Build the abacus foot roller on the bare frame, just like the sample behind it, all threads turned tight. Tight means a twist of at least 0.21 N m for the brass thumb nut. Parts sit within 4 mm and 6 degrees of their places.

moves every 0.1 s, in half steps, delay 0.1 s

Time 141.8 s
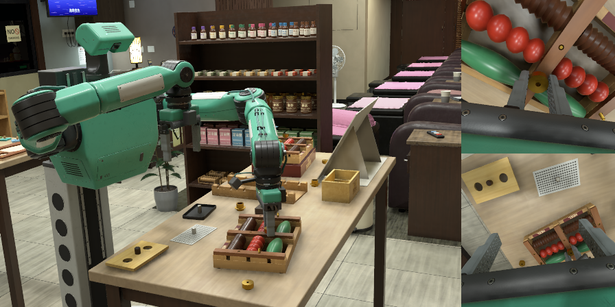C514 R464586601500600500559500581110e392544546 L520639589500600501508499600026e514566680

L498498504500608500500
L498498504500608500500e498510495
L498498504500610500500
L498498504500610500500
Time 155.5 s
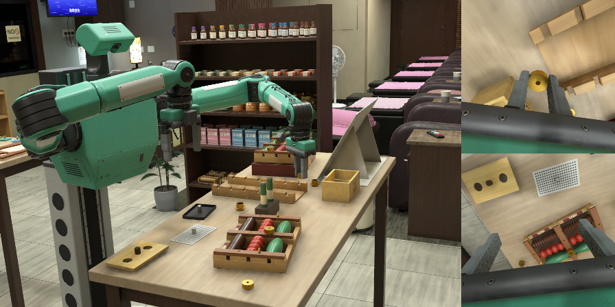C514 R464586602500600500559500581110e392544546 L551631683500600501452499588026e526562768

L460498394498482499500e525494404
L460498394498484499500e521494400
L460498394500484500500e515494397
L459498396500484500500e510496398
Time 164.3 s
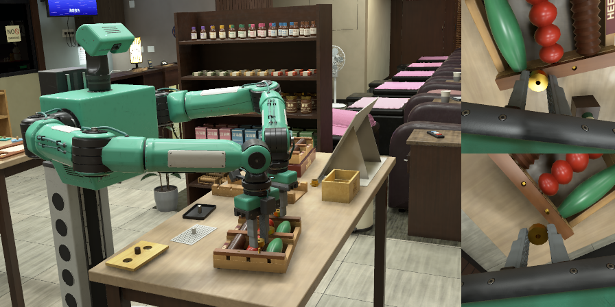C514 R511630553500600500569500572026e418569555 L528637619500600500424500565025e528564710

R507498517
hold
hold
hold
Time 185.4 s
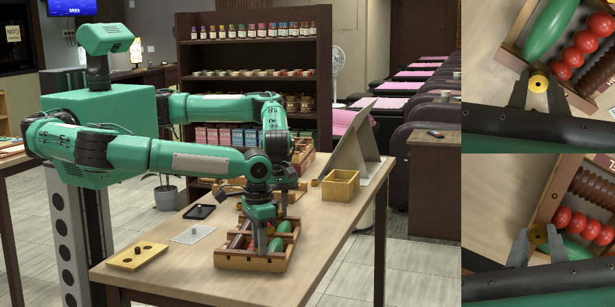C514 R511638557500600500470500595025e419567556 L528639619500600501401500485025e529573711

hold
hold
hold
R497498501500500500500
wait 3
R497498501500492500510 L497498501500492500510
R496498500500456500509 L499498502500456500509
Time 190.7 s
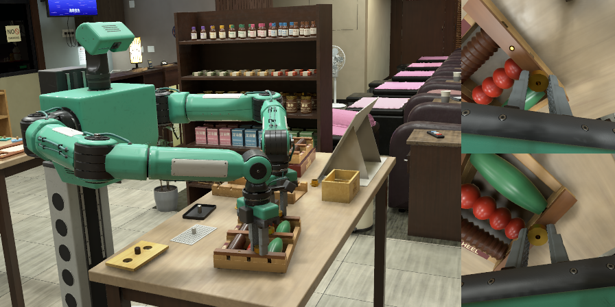C514 R510638557500600500539500408025e418572555 L528639619500600500597500524026e528572711

R498498499499608502500 L502498505501608498500
R498498499500606500500 L502498505501606498500e498500495
R498498499500608500500 L501498503501606498500
R498498499500608500500 L501500503501606498500
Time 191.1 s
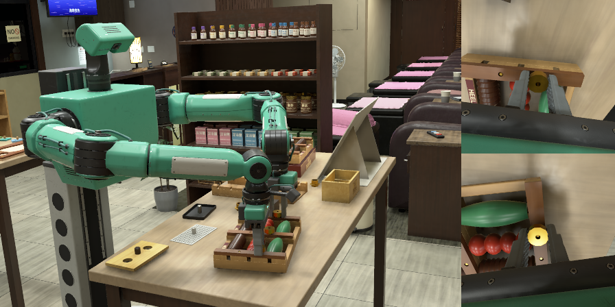C514 R510638557500600500462500407025e418570555 L528639619500600500586500449025e528573711

R498498499502608501500 L503500504501608498500e500506496
R499498497502606501500 L503500504501608498500
R499498497500608500500 L503498504501606498500
R497498496500608500500 L501498503501606498500e500502496
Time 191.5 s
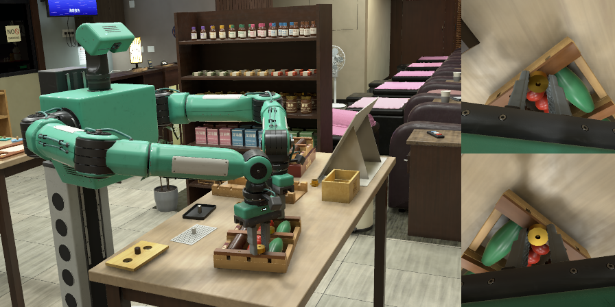C514 R511638557500600500408500461025e418570555 L528639619499600501524501403025e528574711

R497498496500608500500 L501500503501606498500
R497498496500608500500 L501498503501608498500e499500497
R497498496500606500500 L501498503500608500500
R495498497500608500500 L501498503500606500500e501500498
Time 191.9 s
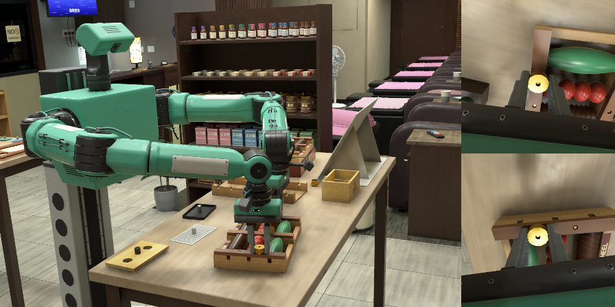C514 R511638557500600500407500538025e418569555 L528639619499600501448500415025e528574711

R495498497502608501500 L501498503498606499500
R495498497502608501500 L501500503498608499500
R495498497501600503500 L501500503500600500500e499502497
R495498497501564503500 L501500503500562500500
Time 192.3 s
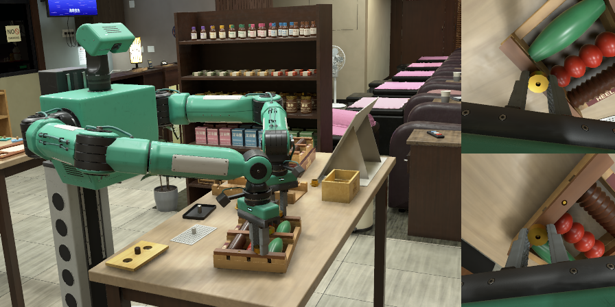C514 R511638557500600500460500592025e418568555 L528639619500600501403500474025e529574711

L501498503500524500500
hold
hold
R497498501500500500500 L497498501500500500500
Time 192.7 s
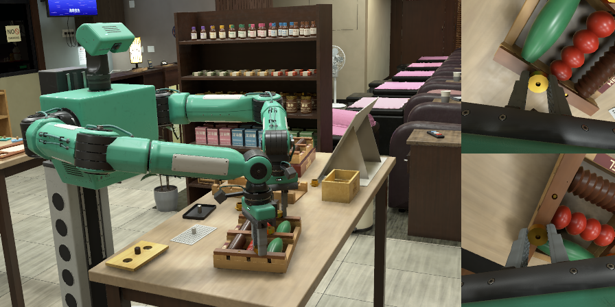C514 R511638557500600500470501595025e418568555 L528639619500600501401500485025e529574711

hold
hold
hold
R497498501500500500500
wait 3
R497498501500492500510 L497498501500492500510
R496498500500456500509 L499498502500454500509
R496498500500418500500 L501498503500416500500
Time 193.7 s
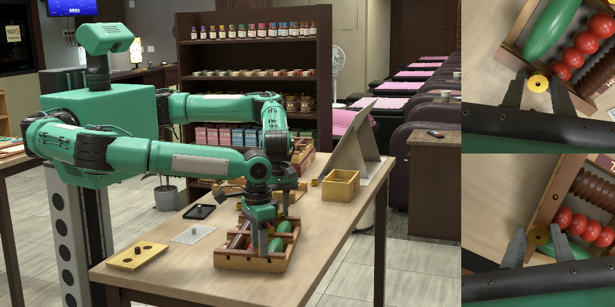C514 R511638556500600500458500591034e418568555 L528639619500600501404500472034e529574711

R497498501500398500500 L500500504500396500500e500498496
R497498501500394500500 L499498502500394500500
R497498501500392500500 L499498502501392498500
R498498499500392500500 L499498502500394500500
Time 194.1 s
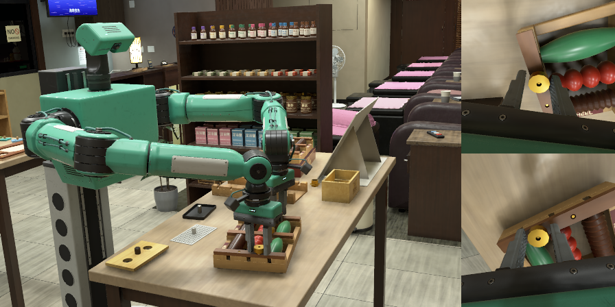C514 R510638556500600500407500536034e418570555 L528639619500600501451501413034e529574711

R499496502498392499500 L499498502500394500500e499500493
R499498502498394499500 L499498502500392500500
R499498502500394500500 L497498501500392500500
R497498501500392500500 L497498501500394500500e499502493
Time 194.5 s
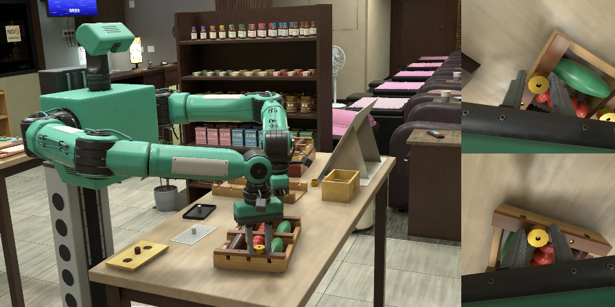C514 R511638556499600500408499460034e418571555 L528639619500600501527501404034e529574711

R496498503501392498500 L499498502500394500500
R497498501501394498500 L499498502500394500500e500498496
R497498501500394500500 L499498502500392500500
R499498502498394499500 L499498502500392500500
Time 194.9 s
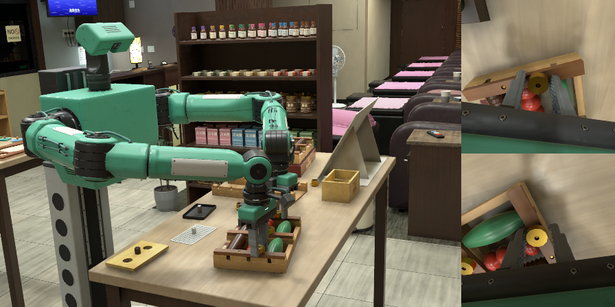C514 R510638556499600500464500407034e418572555 L528639619500600500587500450034e529573712

R499498502498392499500 L497498501500394500500e499500493
R499496502500392500500 L497498501500394500500
R497496501500394500500 L497498501500392500500e499498493
R497498501501394498500 L498500504500392500500
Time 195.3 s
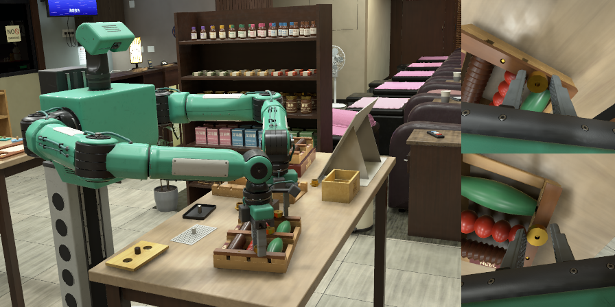C514 R510638556499600500540500408034e418572555 L528639619500600501596500526034e529573711

R499498502501392498500e504508502 L499498502500394500500e498498495
R499500502500394500500 L499498502500394500500
R499498502500394500500 L500498500500392500500
R497498501500394500500 L497498501500394500500e498502495
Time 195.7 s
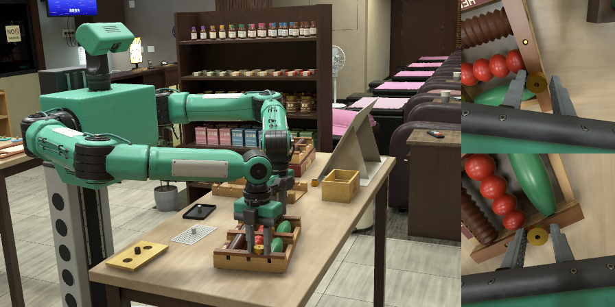C514 R511638556500600500593500463034e418573555 L528639619500600501550499587034e529572711

R497498501500392500500 L497498501500394500500
R497498501500392500500e509506505 L497496501500392500500e498496495
R499498502500392500500 L499498502500392500500
R499498502500394500500 L499498502498394499500
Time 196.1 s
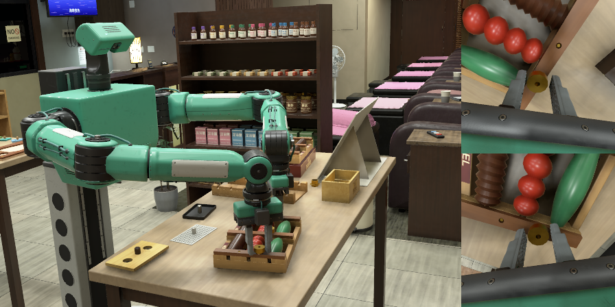C514 R511638556499600500591501541034e418574555 L528639620500600501473499596034e528572711

R498496504500394500500 L497498501498394499500e499500497
R496498503500400500500 L497498501500400500500
R497498501501436498500 L497498501500436500500
L499498502500476500500
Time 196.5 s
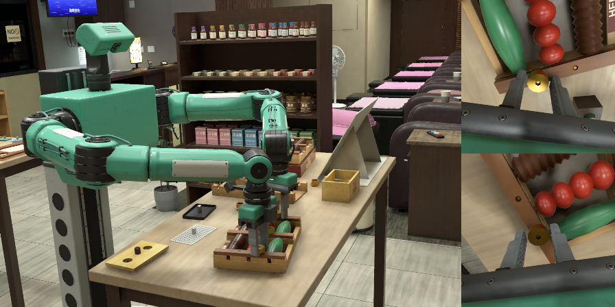C514 R510638556500600500548500588034e418574555 L528639619500600501420499560034e528571711

R497498501500496500500 L499498502
hold
hold
R499498502498502499466 L497498501500500500466
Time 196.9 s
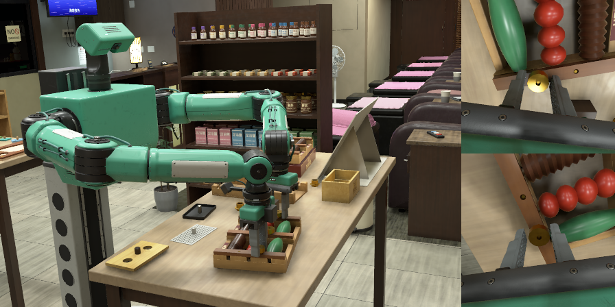C514 R510638556499600500546500589034e418574555 L528639620500600501419499559034e528572711

hold
R498498499500500500500
L499498502
R498498499500506500500 L499498502500508500500
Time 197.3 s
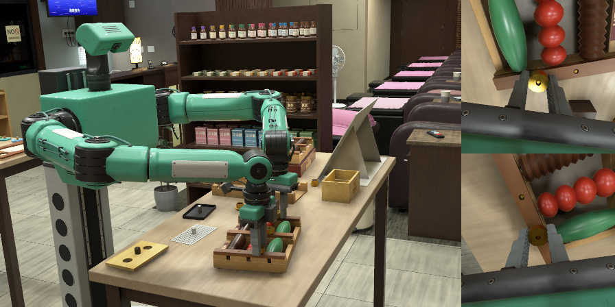C514 R511638557500600500546500589025e418574555 L528639619500600501419499559025e528572711

R498498499500540500500 L499498502500544500500e498496495
R498498499500578500500 L499498502500584500500
R498498499500598500500 L499498502500604500500
R498498499500602500500 L499498502500608500500
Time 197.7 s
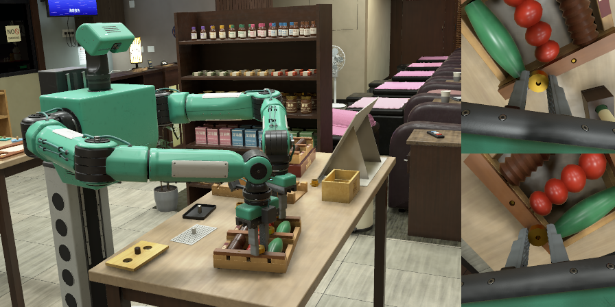C514 R511638557500600500581500559025e418574555 L528639619500600501458499591025e528572711

R498498499500600500500e507494504 L498498504500608500500e499504497
R498498499500602500500 L498498504500608500500
R498498499500602500500 L498498504500608500500
R498498499500602500500e507504504 L497498505500608500500e499502497
